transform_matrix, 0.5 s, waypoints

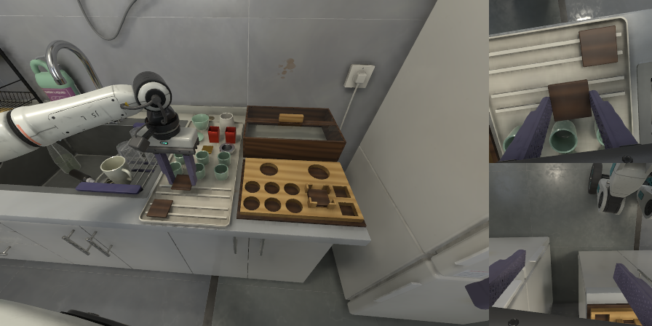R 270 -320 1001, 0 0 -100, 0 100 0, 128. L 458 278 865, 0 0 -100, -16 99 0, 55. Base. Camera 150 19 1275, 70 17 -69, 23 -97 0
right matrix: -1.000 0.002 0.001 0.270 0.002 1.000 -0.002 -0.320 -0.001 -0.002 -1.000 1.001; gripper: 0.128
left matrix: -0.987 -0.162 0.001 0.458 -0.162 0.987 0.001 0.278 -0.002 0.001 -1.000 0.865; gripper: 0.055
base: 0.000 0.000 0.000

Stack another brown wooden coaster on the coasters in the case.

right matrix: -1.000 0.002 0.001 0.270 0.002 1.000 0.000 -0.320 -0.001 0.000 -1.000 1.000
left matrix: -0.987 -0.162 0.001 0.485 -0.162 0.987 -0.001 0.082 -0.001 -0.001 -1.000 0.883; gripper: 0.045
